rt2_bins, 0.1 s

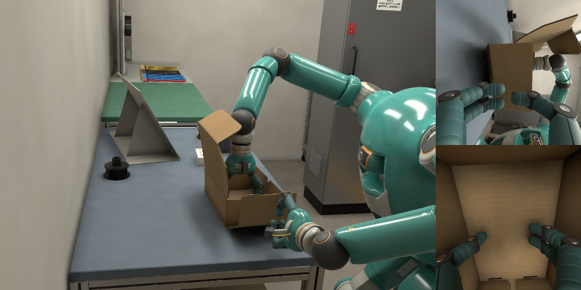R 515 -25 17, -2 4 -100, -98 -19 1, 68, tips 0 -45 142, 12 41 144, -12 41 143. L 460 208 88, 23 -95 -19, -7 -21 98, 8, tips 0 12 123, 12 -13 125, -12 -13 126. Base. Camera 696 1137 566, -9 -95 -31, -100 8 5

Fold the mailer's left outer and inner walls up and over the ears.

0 128 127 124 128 128 128 119 128 128 128 128 128 128 128 128 128 128 129 126 123 130 126 181 128 128 128 128 128 128 128 128 128 128 128 128
